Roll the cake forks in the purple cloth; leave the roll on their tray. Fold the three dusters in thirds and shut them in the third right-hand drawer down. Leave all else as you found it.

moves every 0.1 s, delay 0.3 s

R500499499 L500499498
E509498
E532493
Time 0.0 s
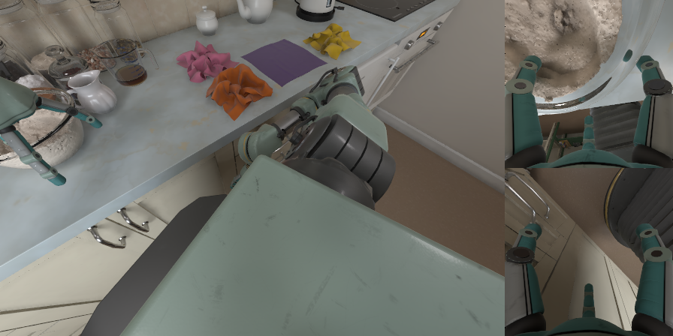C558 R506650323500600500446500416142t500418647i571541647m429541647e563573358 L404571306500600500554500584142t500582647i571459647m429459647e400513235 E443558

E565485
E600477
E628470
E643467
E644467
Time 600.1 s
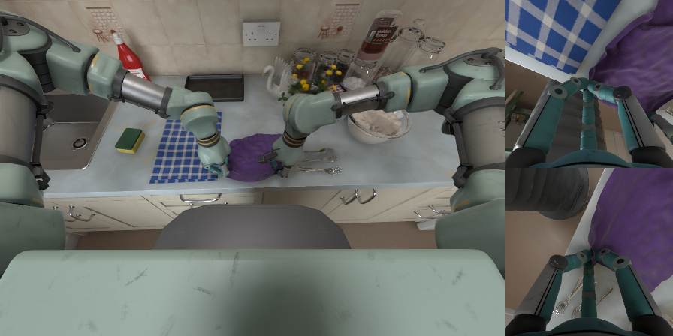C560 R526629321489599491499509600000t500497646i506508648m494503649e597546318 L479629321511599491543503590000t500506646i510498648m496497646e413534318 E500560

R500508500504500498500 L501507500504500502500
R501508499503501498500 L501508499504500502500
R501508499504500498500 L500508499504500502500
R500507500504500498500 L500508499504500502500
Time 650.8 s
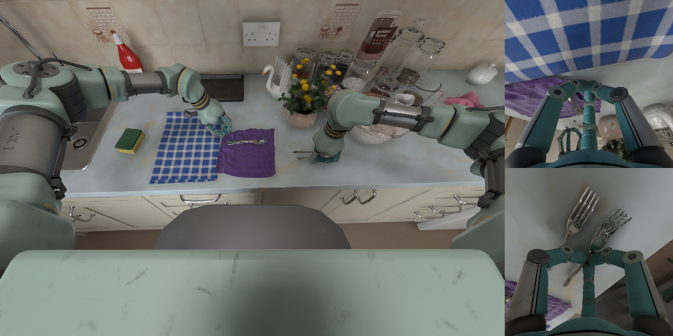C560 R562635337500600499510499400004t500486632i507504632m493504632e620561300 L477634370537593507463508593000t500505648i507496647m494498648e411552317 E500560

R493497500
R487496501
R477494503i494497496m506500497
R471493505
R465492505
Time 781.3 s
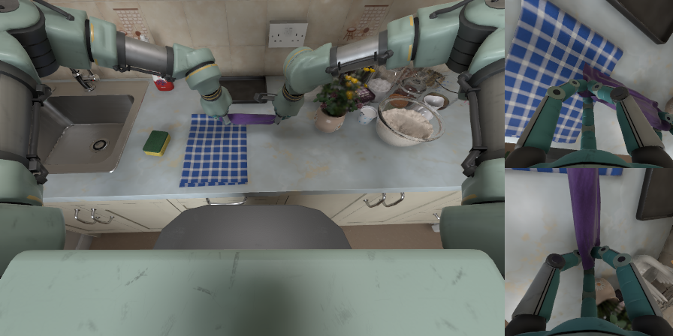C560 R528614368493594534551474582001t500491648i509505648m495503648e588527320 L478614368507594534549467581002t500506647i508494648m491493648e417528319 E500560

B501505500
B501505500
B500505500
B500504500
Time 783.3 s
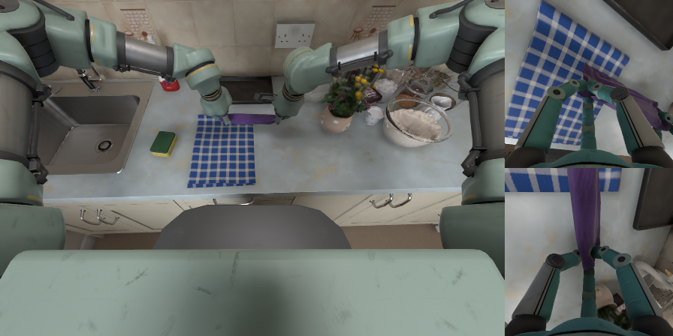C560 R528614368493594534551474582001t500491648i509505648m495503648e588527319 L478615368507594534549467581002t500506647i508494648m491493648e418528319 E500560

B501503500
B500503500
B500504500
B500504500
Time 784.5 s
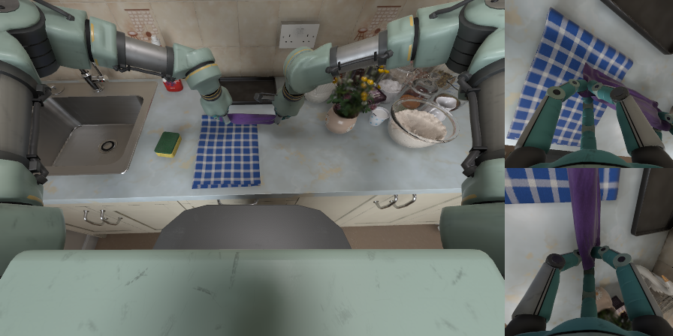C560 R528615368493594534551474582001t500491648i509505648m495503648e588527319 L478615368507594534549467581002t500506647i508494648m491493648e418528318 E500560

B500506500
B501505500
B501505500
B501505500
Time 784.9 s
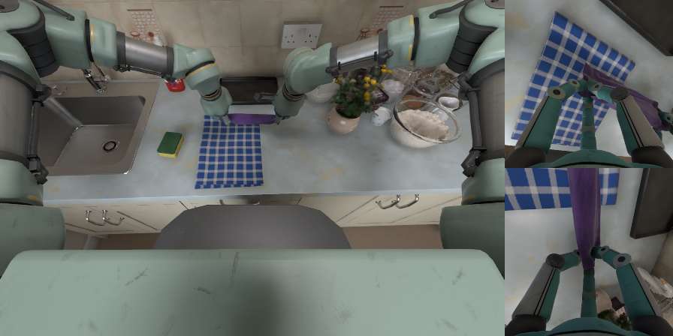C560 R528615368493594534551474582001t500491648i509505648m495503648e588527319 L478615368507594534549467581002t500506647i508494648m491493648e418528319 E500560

B500505500
B500505500
B501505500
B501505500
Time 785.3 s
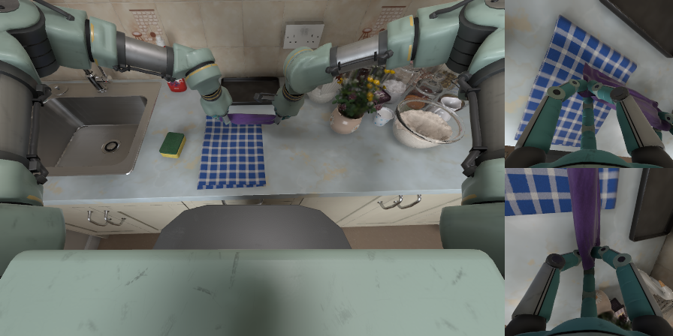C560 R528615368493594534551474582001t500491648i509505648m495503648e588527319 L478615368507594534549467581002t500506647i508494648m491493648e417528318 E500560

B501504500
B500503500
B500503500
hold
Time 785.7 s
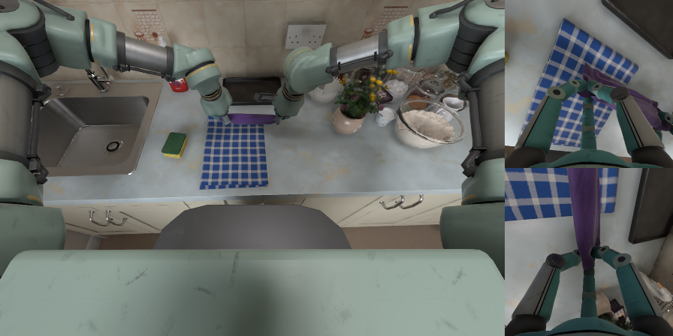C560 R528615368493594534551474582001t500491648i509505648m495503648e589527319 L478615368507594534549467581002t500506647i508494648m491493648e418528318 E500560

L500498498 B500502500
hold
hold
hold
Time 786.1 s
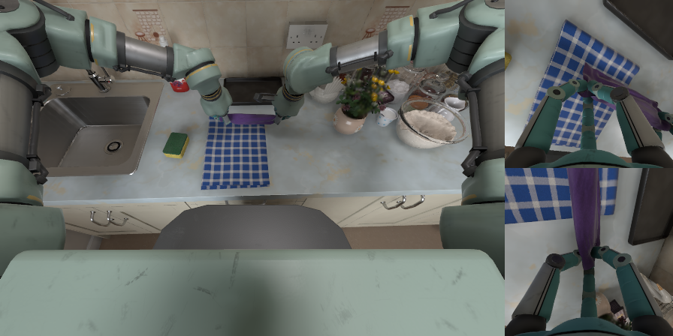C560 R528614368493594534551474582001t500491648i509505648m495503648e588527320 L478615368507594534549467581002t500506647i508494648m491493648e418528319 E500560

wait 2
L500498498
R500498498
Re499504500 Le501504500
R500497499e500506499 L500498499e500506499
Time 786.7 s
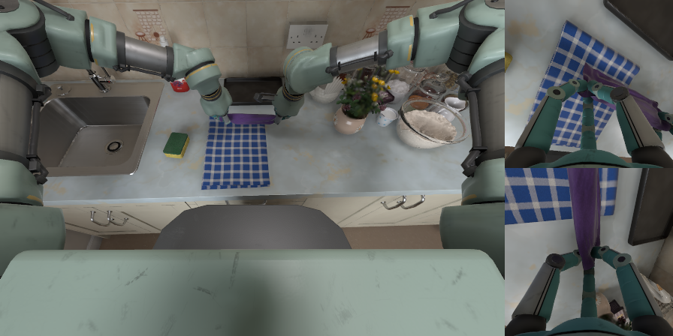C560 R528615368493594534551474582001t500491648i509505648m495503648e588527319 L478614368507594534549467581002t500506647i508494648m491493648e417528319 E500560

Re500508498 L500498499e500508498
Re500509497 Le500508497
Re500509496 Le499509496
Re501510496 Le499511496
Re501511496 Le499511496
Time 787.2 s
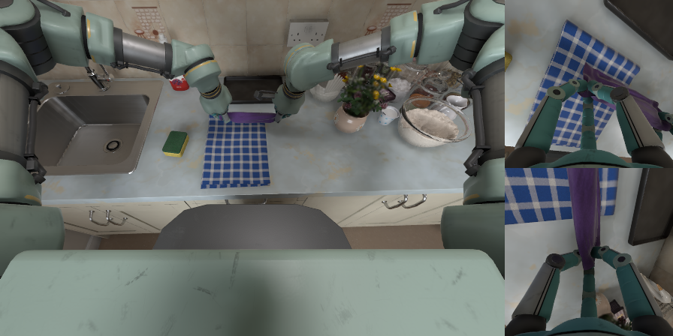C560 R528611368493594534551474582001t500491648i509505648m495503648e589524319 L478611368507594534549467581002t500506647i508494648m491493648e417525318 E500560

Re500511496 Le500511496
Re500512496 Le500512496
R500499498e500512496 Le500512496
Re500511497 L500498498e501510497
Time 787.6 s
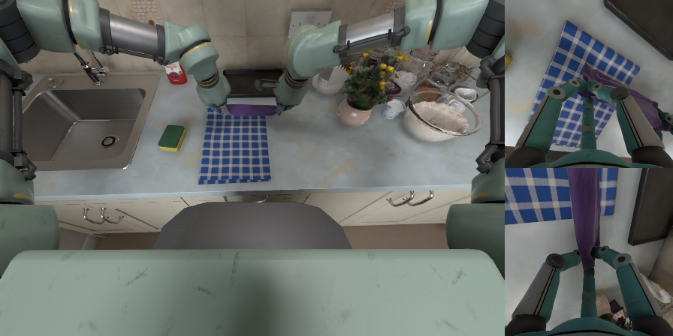C560 R528602368493594534551474582001t500491648i509505648m495503648e589519317 L478602368507594534549467581002t500506647i508494648m491493648e416520316 E500560

Re499509498 Le501509498
R500499499e499507499 L500499498e501507499
Re499506500 Le502506500
hold
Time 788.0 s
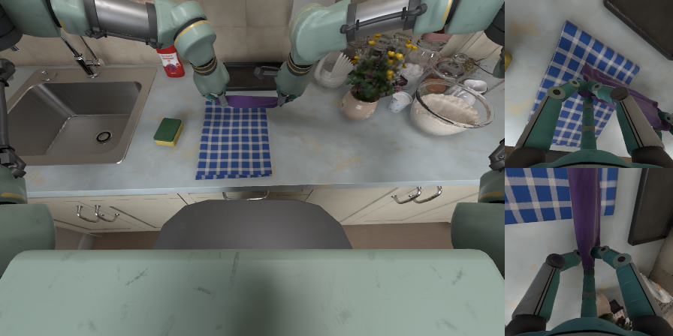C560 R528594368493594534551474582001t500491648i509505648m495503648e590514315 L478594368507594534549467581002t500506647i508494648m491493648e416515314 E500560

hold
L500499499
hold
hold
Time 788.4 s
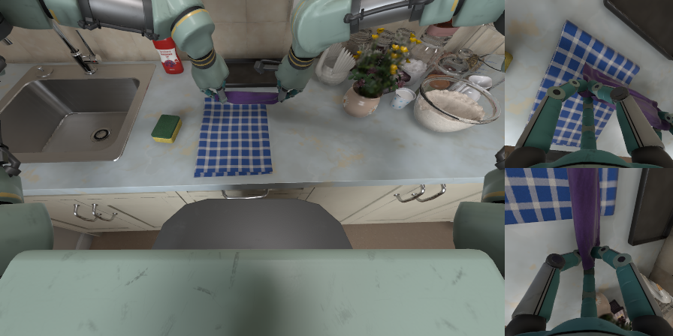C560 R528592368493594534551474582001t500491648i509505648m495503648e590512315 L478592368507594534549467581002t500506647i508494648m491493648e416513314 E500560

hold
R500502506 L500502507
R500504514501500500500 L500505515501500500500
R500507521 L500508522501500501500
R501508523501500499500 L500508523502500501500
R501508523501501499500 L500508523
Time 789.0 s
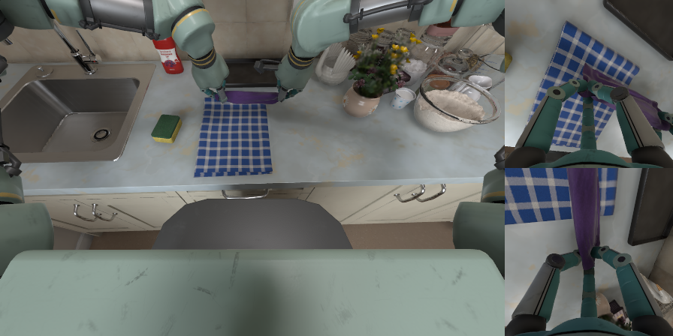C560 R527593370493594534551474582001t500491648i509505648m495503648e589513316 L478593371507594534549467581002t500506647i508494648m491493648e417515315 E500560

R501507522502501499500 L500507522
R500506522 L500507522502500501500
R500507522502500499500 L500507522
R500507523 L500507523502500501500
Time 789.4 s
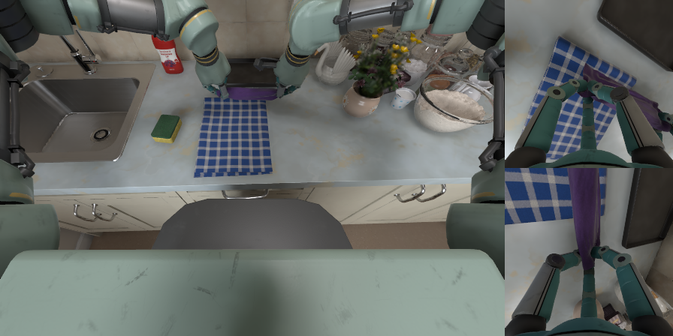C560 R528596378494593535551473581001t500491648i509505648m495503648e586518318 L478596379506593535549466580002t500506647i508494648m491493648e420518317 E500560

R500508522 L500508522
R500508520502500500500 L500509520502500500500
R500510516 L500511516502500500500
R500511514503500500500 L500511515503500500500
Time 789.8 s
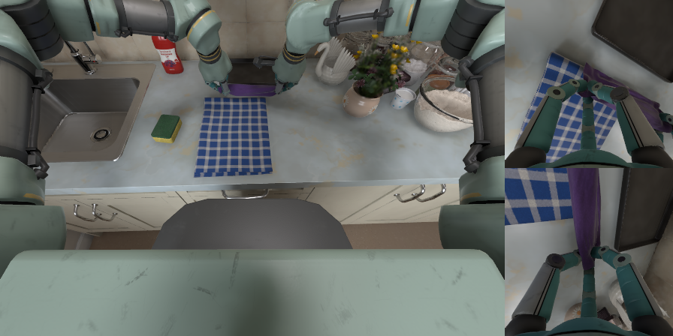C560 R528599388495593536551471581001t500491648i509505648m495503648e582523321 L478599388505593537549466580002t500506647i508494648m491493648e425522320 E500560

R501512513503500500500 L500511514
R501511514503500500500 L500511514503500500500
R501511514 L500511514
R500507514503500500500 L500507514503500500500
